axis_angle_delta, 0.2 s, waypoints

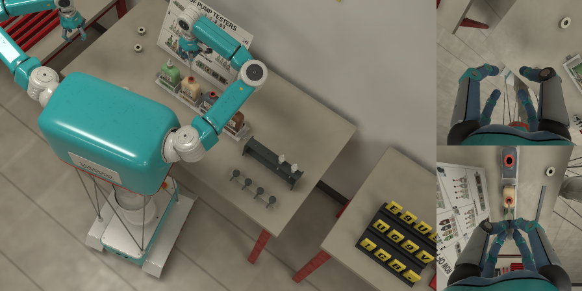R 423 -102 319, 1 1 -100, -51 86 0, 10, tips 0 -10 123, 11 0 123, 0 13 123, -12 0 123. L 350 362 279, -1 1 -100, 97 -24 -1, 50, tips 0 31 123, 32 0 123, 0 -32 123, -31 0 123. Base. Camera -539 -561 1796, 40 13 -91, 39 -92 4

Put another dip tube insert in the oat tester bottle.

right position: 0.1 -0.2 -0.3; rotation: 0.99 0.12 0.00 0.5; gripper: 0.0; thumb: 0.0 1.0 -0.6; index: -1.5 0.0 -0.9; middle: 0.0 -1.7 -0.9; ring: 1.7 0.0 -1.0
left position: 0.0 0.0 0.0; rotation: 0.50 0.87 -0.03 0.1; gripper: 5.0; thumb: 0.0 0.0 0.0; index: 0.0 0.0 0.0; middle: 0.0 -0.1 0.0; ring: -0.1 0.0 0.0
base: 0.0 0.0 0.0
